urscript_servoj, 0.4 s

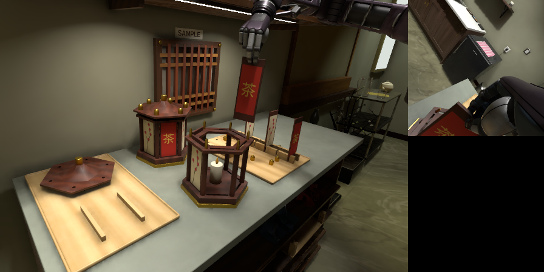R joints 105 41 -95 101 122 -59 -38, 465 -31 405, 4 3 -100, -2 100 3, 0, tips 13 34 104, 20 47 105, 5 47 105, -9 35 47, -18 36 43. Torso joints 851. Base. Camera 264 618 446, 42 -82 -37, -88 -48 6
servoj([1.8280, 0.7124, -1.6603, 1.7575, 2.1326, -1.0252, -0.6628])
rq_move(254)
set_thumb([0.013, 0.034, 0.104])
set_index([0.020, 0.047, 0.105])
set_middle([0.005, 0.047, 0.105])
set_ring([-0.009, 0.035, 0.047])
set_little([-0.018, 0.036, 0.043])
set_torso([0.851])
set_base([0.000, 0.000, 0.0000])

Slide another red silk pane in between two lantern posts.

servoj([1.7531, 0.4698, -1.5894, 1.4957, 2.2443, -1.1739, -0.9721])
rq_move(255)
set_thumb([0.015, 0.046, 0.099])
set_index([0.019, 0.041, 0.103])
set_middle([0.005, 0.041, 0.103])
set_little([-0.018, 0.036, 0.042])
set_torso([0.852])
set_base([0.000, 0.000, -0.0002])
